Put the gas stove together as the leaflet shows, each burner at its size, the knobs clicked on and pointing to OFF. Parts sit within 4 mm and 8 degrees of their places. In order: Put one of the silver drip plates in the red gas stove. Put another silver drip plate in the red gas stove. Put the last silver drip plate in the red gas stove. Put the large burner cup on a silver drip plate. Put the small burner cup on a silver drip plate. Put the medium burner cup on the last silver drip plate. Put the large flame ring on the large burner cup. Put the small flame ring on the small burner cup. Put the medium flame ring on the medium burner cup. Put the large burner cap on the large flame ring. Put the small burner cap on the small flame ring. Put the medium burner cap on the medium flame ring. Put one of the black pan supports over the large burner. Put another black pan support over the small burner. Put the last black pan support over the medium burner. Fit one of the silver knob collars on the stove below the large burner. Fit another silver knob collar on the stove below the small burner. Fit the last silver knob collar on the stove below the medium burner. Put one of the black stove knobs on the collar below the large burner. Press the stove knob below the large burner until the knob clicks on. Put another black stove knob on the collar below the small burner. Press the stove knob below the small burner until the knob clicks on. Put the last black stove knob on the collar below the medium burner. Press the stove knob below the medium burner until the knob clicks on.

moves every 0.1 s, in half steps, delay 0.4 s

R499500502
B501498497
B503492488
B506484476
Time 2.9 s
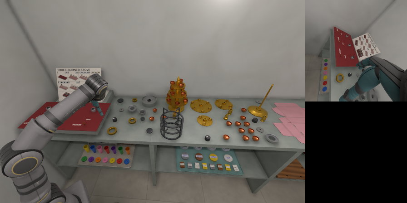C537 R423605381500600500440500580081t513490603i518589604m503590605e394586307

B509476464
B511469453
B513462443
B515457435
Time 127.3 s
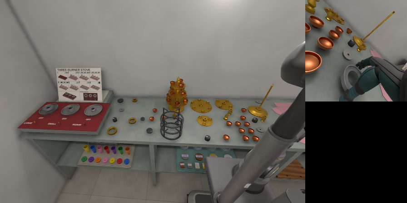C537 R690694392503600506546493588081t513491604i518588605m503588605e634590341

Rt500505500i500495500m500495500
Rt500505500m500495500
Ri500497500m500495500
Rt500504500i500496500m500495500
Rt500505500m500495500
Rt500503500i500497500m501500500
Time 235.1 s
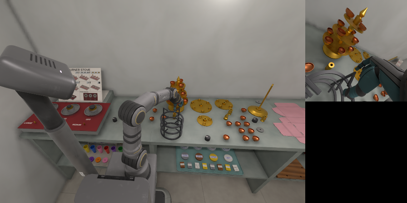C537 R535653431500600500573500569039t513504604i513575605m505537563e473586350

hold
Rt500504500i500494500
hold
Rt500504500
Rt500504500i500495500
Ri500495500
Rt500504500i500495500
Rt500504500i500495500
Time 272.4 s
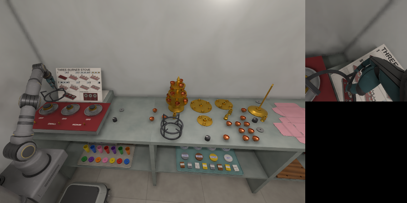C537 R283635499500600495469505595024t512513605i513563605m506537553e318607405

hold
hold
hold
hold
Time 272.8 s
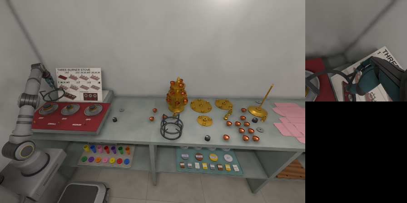C537 R281635499500600495469505595024t512513605i513563605m506537553e317607406

R495500496
R489504491498498499500
R477510484498494499500
R464514478497488500500
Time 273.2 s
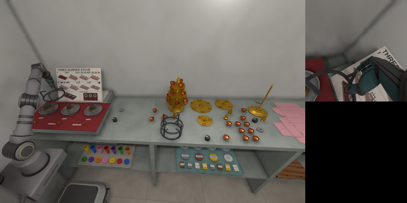C537 R281635499500600495469505595024t512513605i513563605m506537553e317607406

R449524471497480500500
R438532465496474502500
R434542462496470502500
R434546462494468501500
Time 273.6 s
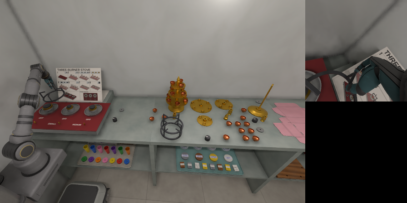C537 R279636498500600495468505595024t512513605i513563605m506537553e317606405

R438550465496468499500
R448552470496472499500
R463552476497478500500
R477550484497484500500
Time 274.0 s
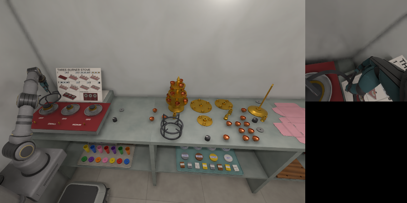C537 R268642493501600493455506589024t512513605i513563605m506537553e317605404

R489540491
R495530496
R498518499
R503510500
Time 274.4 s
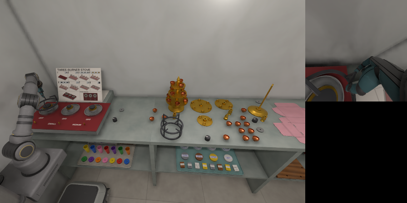C537 R258652487502600492440508579024t512513605i513563605m506537553e317606405

R503502500
hold
hold
hold
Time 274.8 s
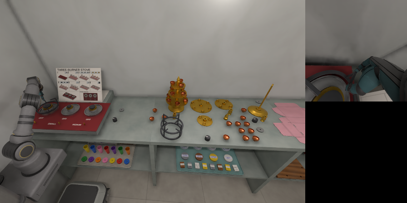C537 R257658486502600491437508577024t512513605i513563605m506537553e318607406

R500500500
R500504500
R500508500
R503508500
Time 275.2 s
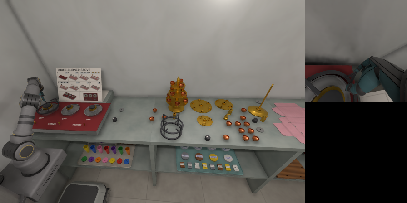C537 R257659486502600491437508577024t512513605i513563605m506537553e318607406

R503508500
R503508500
R501508498
R501508498
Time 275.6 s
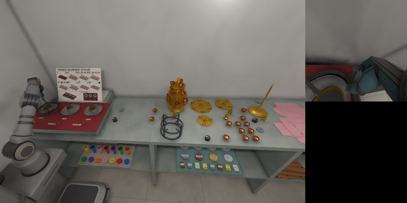C537 R256660486502600491437508577024t512513605i513563605m506537553e318608407

R501508498
R501508498
R501506498
R503504500
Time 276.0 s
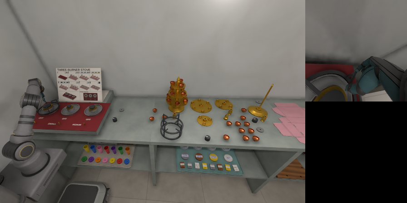C537 R257662486502600491437508577024t512513605i513563605m506537553e318608407

R503502500
R503502500
hold
hold
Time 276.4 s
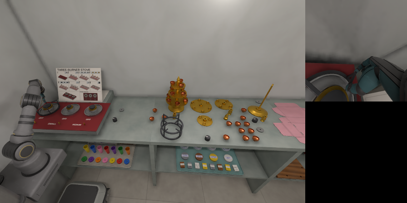C537 R256664486502600491437508577024t512513605i513563605m506537553e318608407

hold
R501500498500500500500t502522495i503479495
Rt499500500i500499500
Rt500499500i500501500
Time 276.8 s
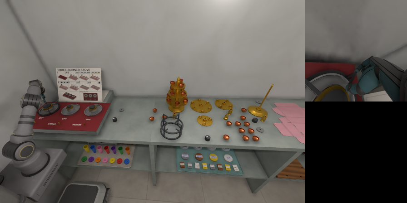C537 R257665486502600491437508577024t512513605i513563605m506537553e318608407

Rt500499500i499501500
Rt501499500i500502500
R502498501t500498500i500502500
R502496501t500492499i500509500m500499504
R502494501t500493499i500509500m500499506
R501486498t501496500i500506500m500498506
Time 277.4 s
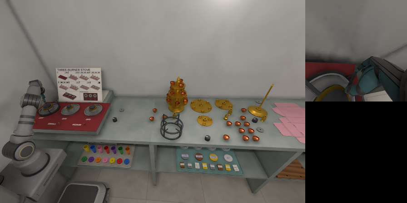C537 R257665486502600491437508577028t512510605i512566605m506537553e318608407

R504476498t501500500i501500500m500500505
R519464495502502501500i500498500m500500504e514488488
R539460489502506501500t500502500i500498500e526480477
R566464483502518501500e535464458
R586472478503528500500e534452440
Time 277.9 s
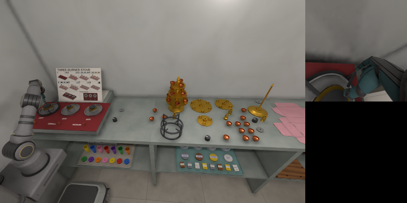C537 R257664486502600491437508577038t512504604i512574605m506536558e318608407

R599480473503538500500m500501501e529448429
R602486473503540500500e520450425
R602492473500542500500
R602494473500542500500
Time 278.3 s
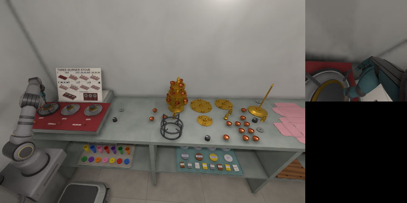C537 R262658485501600492440507580036t513506604i513572605m506536562e322605403

R602496473500542500500
R602498473501542498500
R602500473501542498500
R601500474501540498500
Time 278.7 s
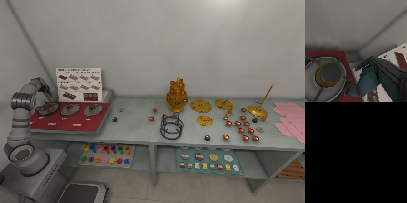C537 R280655480500600494461505592036t512506604i513572605m506537562e326595390

R595500475501534498500
R587500476501526498500
R570500481501518498500
R554500486
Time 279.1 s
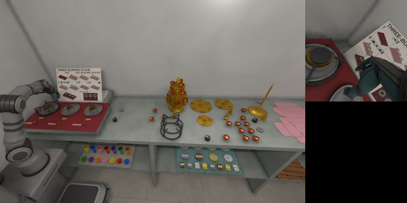C537 R298655475498600495486505599036t512506604i513572605m506537563e324589377

R533500493
R518500496
hold
R503498500
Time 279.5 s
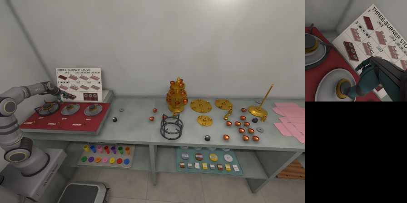C537 R314655471498600497504504600036t512506604i513572605m506537563e319587370

hold
hold
R502500501
hold
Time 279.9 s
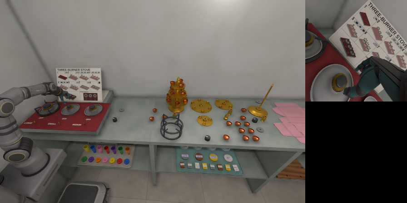C537 R318655470498600497506503600036t512506604i513572605m506537563e319587369

B500496500
B500490500
B500483500
B500476500
B500469500
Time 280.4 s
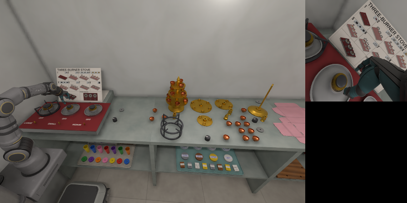C537 R318655470498600497506504600036t512506604i513572605m506537563e319587369

B500462500
B500456499
B500450499
B500445500
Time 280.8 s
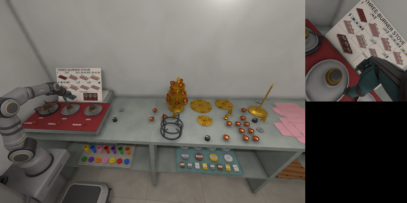C537 R326655469498600497506504600036t512506604i513572605m506537563e325587369

B500441500
B500437500
B500434500
B500431500
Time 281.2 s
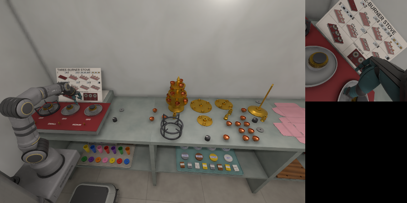C537 R349655467498600497506504600036t512506604i513572605m506537563e350587366

B500429499
B500428499
B500427499
B500427500
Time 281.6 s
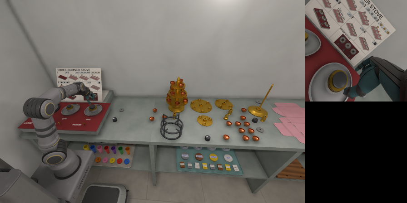C537 R374655464498600497506504600036t512506604i513572605m506537563e371587364

B500428500
B500430500
B500432499
B500435499
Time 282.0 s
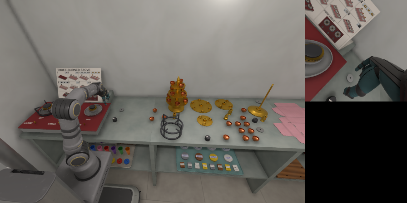C537 R405655461498600497506504600036t512506604i513572605m506537563e402587361

B500439500
B501443500
B501448500
B500453500
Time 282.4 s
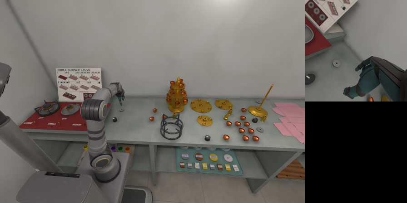C537 R436655458498600497506504600036t512506604i513572605m506537563e432587358

B499459500
B500466500
B500472500
B500479500
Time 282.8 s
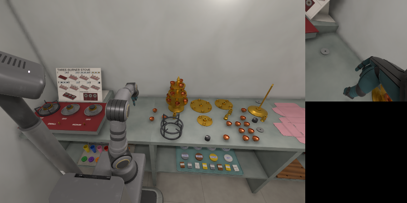C537 R460655456498600497506504600036t512506604i513572605m506537563e457587356

B500486499
B500493499
hold
hold
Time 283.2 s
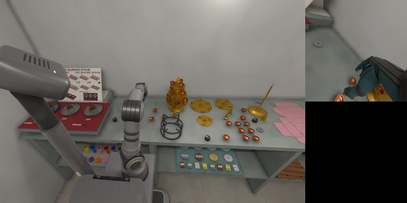C537 R474655455498600497506504600036t512506604i513572605m506537563e472587355

hold
hold
hold
R504500501
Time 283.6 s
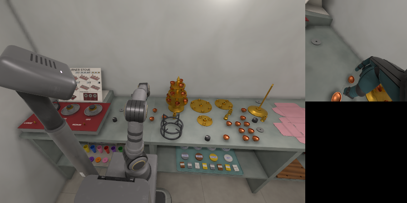C537 R476655454498600497506504600036t512506604i513572605m506537563e476587354

R513504500500504500500
R527508498498510499500
R545514494498516499500
R563518490498522499500e496500502
R582520485498528499500e493500502
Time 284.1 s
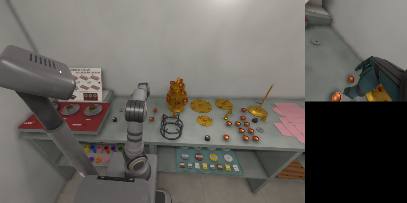C537 R477655454498600497507504600036t512506604i513572605m506537563e476587354

R594520479498532499500e493500502
R605520472497536498500e496500502
R612518465500538497500e494500501
R615514459501540496500e496498499
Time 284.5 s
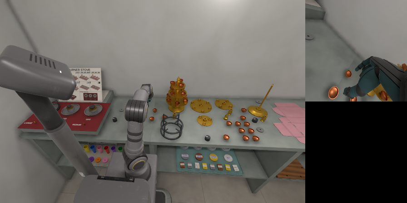C537 R485657453498600496517504598036t512506604i513572605m506537563e476587354

R615510452502542497500e495498496
R610506449502542497500e496498495
R603502445502538497500e498500493
R594500446502536497500e498500493
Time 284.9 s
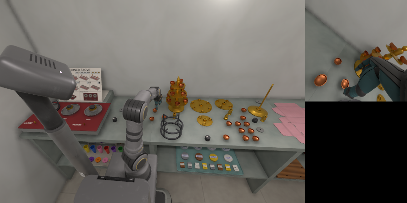C537 R504661448498600495538505592036t512506604i513572605m506537563e475587355

R581498451502532497500
R566498457504526498500
R550498465504520498500
R534500476501514498500
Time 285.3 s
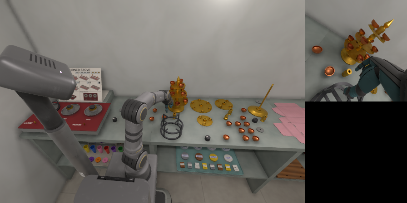C537 R523662439499600498560503580036t512506604i513572605m506537563e475586354

R517500488
hold
hold
hold
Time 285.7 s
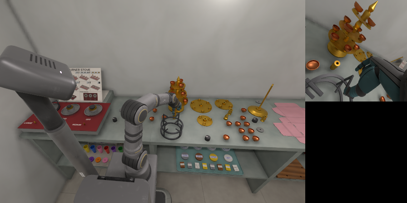C537 R534662432500600500572500570036t512506604i513572605m506537563e475586352

hold
hold
hold
R500500503
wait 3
Rt500497500i500503500
hold
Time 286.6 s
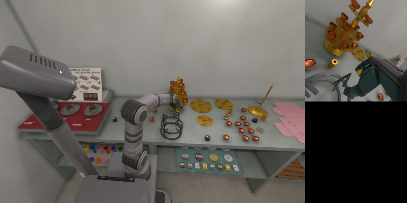C537 R535662431500600500573500568036t512506604i513572605m506537563e475586352

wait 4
R502508501
R502518504500498500500
R504530505500496500500
R502534504
R502528501
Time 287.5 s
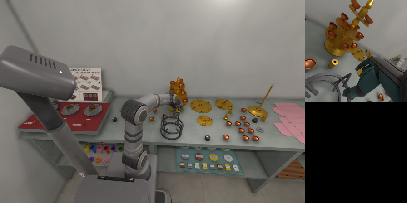C537 R535662431500600500573500568040t512504604i513575605m506537563e475586352

R502520501
hold
hold
R500500500
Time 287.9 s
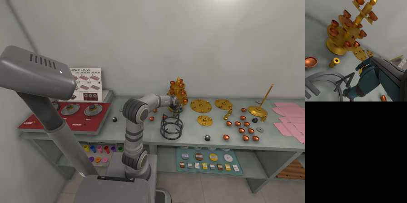C537 R536667431500600500572500570040t512504604i513575605m506537563e476587354

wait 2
Rt500504500i500497500
Rt500506500i500495500
hold
Rt500504500i500495500
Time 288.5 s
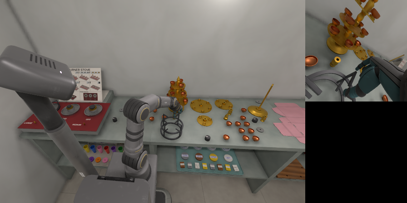C537 R536669431500600500572500570040t512504604i513575605m506537563e477587355

Rt500504500i500495500
Rt500504500i500495500
Rt500504500i500495500
Rt500504500i500495500
Rt501506499i501493499
Rt502521496i503479495m500500498
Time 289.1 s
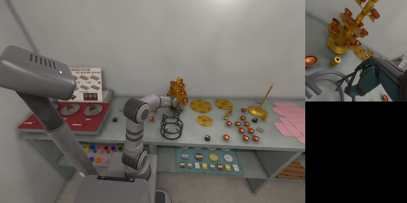C537 R536669431500600500572500570030t512510604i513568605m506537563e477587355

Rt504535489i505466488m500500497
Rt504539486i505463485
Rt504540485i506462484m500500497
Rm500500497
hold
R502498501t504540484m500500497
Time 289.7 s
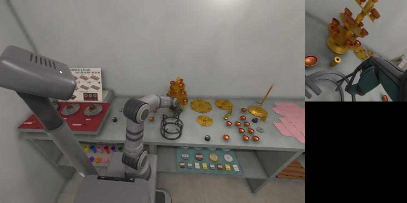C537 R536669431500600500572500570024t512513604i511563605m506537560e477587355

R502496501
R502492501
R500486500i507462483m500500498
R500482500
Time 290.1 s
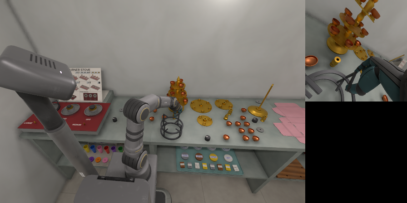C537 R536669431500600500572500570024t512514604i512563605m506537557e477587355

R500478500
R500476500m500501498
R500474500
R500478500
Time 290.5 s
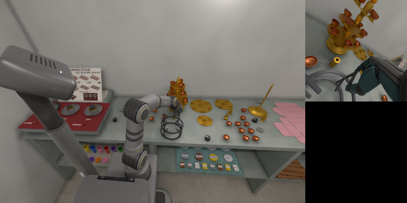C537 R536667431500600500572500570024t513514604i512563605m506537555e476587355

R502482501
R502488501
hold
hold
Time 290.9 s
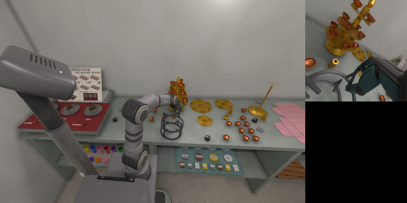C537 R536663431500600500572500570024t512514604i512563605m506538553e476586353

hold
R497492500
R494484501
R480472503499496502500
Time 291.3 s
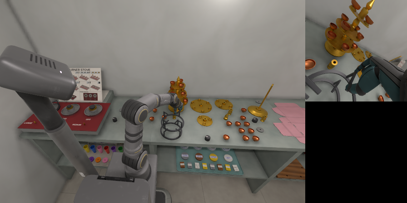C537 R536662431500600500572500570024t512514604i512563605m506538553e475586353

R465466503499492502500
R442466506499484502500
R425468508499476502500
R414472510499468502500
